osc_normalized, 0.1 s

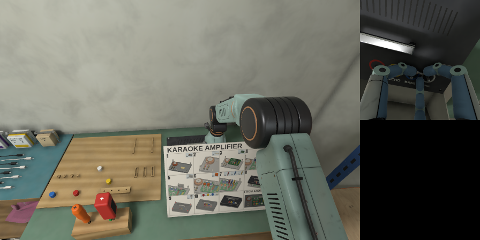R 592 38 71, -1 -1 -100, -18 -98 1, 17, tips 0 -17 132, 14 8 132, -14 8 132. Base. Camera 55 208 762, 75 -1 -66, -2 -100 0

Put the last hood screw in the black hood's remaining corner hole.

[0.001, -0.004, 0.001, 0.000, 0.000, 0.000, 0.80, 0.000, 0.004, 0.011, 0.003, -0.002, 0.011, -0.008, 0.004, 0.011, 0.000, 0.000, 0.000]
